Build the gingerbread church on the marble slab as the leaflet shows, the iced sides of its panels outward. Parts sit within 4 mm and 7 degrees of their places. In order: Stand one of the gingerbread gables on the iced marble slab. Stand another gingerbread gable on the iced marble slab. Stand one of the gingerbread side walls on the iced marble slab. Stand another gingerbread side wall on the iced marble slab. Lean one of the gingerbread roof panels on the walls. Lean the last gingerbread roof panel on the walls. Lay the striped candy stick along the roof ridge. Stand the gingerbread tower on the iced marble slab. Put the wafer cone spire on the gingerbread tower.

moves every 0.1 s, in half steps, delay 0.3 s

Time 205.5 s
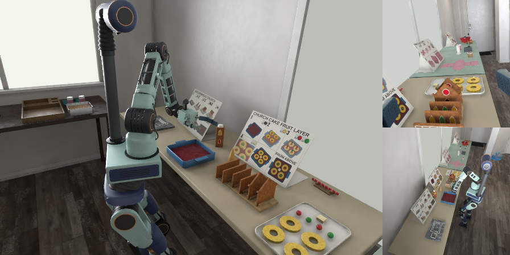C522 R531608534570507429430487430138e466523552

hold
R515500496
R539502486502498504500
R563506475508494510500
R578510471513488516500
R584512470514484522500
R581512471516480526478
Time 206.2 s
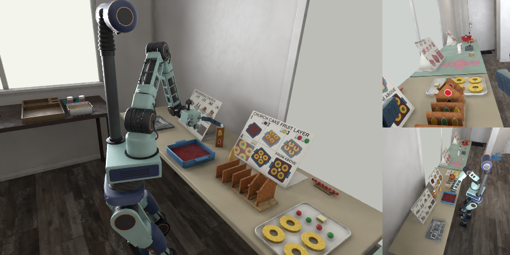C522 R539609532571511430432487428138e469521550

R578514471517480529500
R578514471517480529460
R580516472515480527467
R582516469515478527460
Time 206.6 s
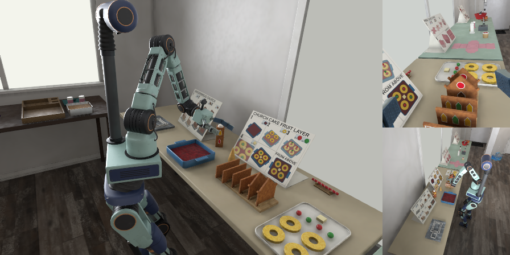C522 R557611526575532442444484419128e476512536

R584516466512476528472
R587516465511476527465
R591516463510474524500
R592516461510474524464
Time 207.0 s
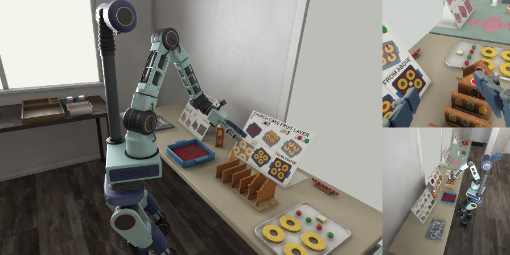C522 R575615519574552458461483410073e481506523

R593514457507472522500
R597514455508472517500
R592516454505472513500
R590514447505470511500
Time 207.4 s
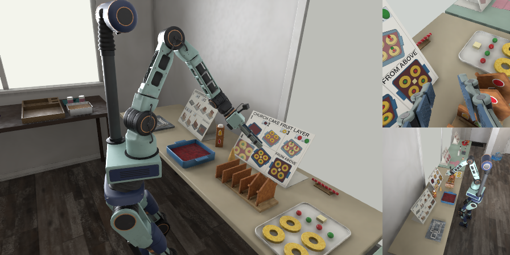C522 R595618511570567475481483403029e489506515

R570514448504474508500e553526490
R547506457503482502500e537522499
R535500466504484498500e528518498
R531500465504486498500e527516492
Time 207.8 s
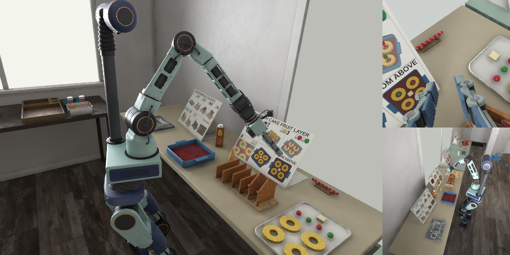C522 R613623500567574490502485401029e502512512

R521506459503484499500
R492510441504478498500
R461510422508474496500
R434506423510472492500
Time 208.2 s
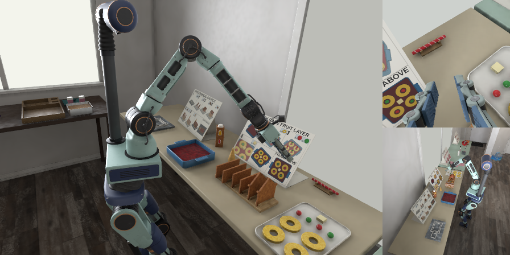C522 R620623492568574500514488402029e508515510

R418506439511470491500
R410508450512470489500
R407510455515470489500
R407514463517472490500
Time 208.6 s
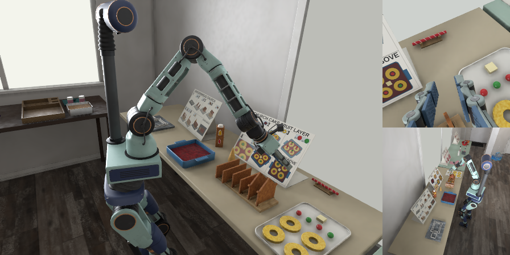C522 R607625476570569519533492406029e510514499

R414518470516476491500
R438526481512482494500
R466528493509490497500
R487520501504494501500
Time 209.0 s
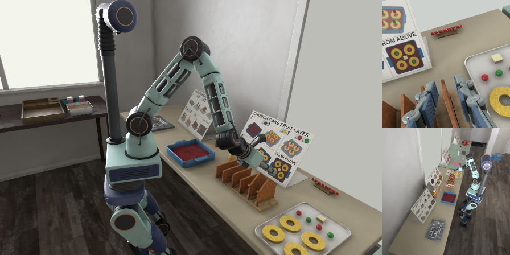C522 R588627467570560539550498414029e513516486

hold
R500502500
hold
hold
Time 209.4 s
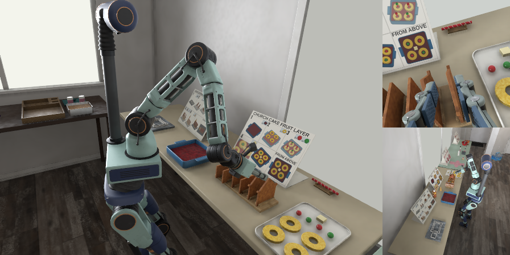C522 R584631466569557545555500416029e517520481

R502502501
R511514505
R524526511
R532536517
R534540518498502499500
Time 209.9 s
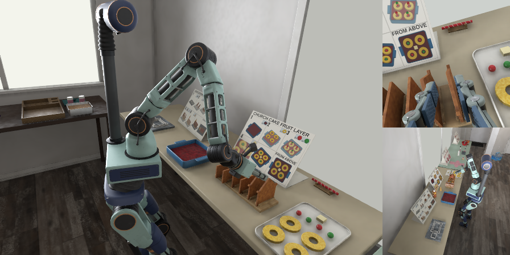C522 R584632466569557545555500416029e518521481

R532540517
R528536516498500499491e528532512
R523528513
R516520511
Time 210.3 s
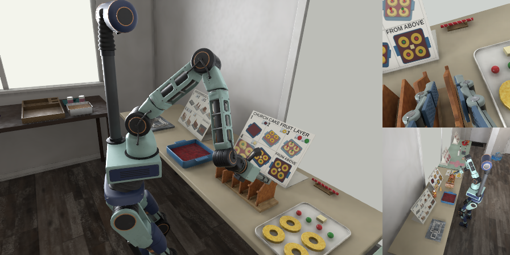C522 R591640470569557544555500416029e525527482

R508510506
hold
hold
R500500500500500500480
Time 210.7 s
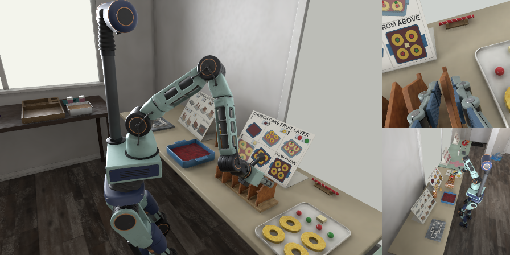C522 R595645472569557545555499416020e528531484

hold
hold
hold
hold
hold
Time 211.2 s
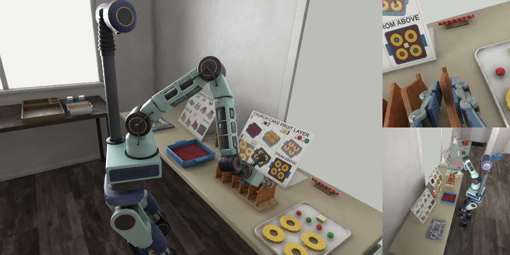C522 R596645473569557544555499416008e528531484

hold
hold
R500476500
R503452499
R517432504
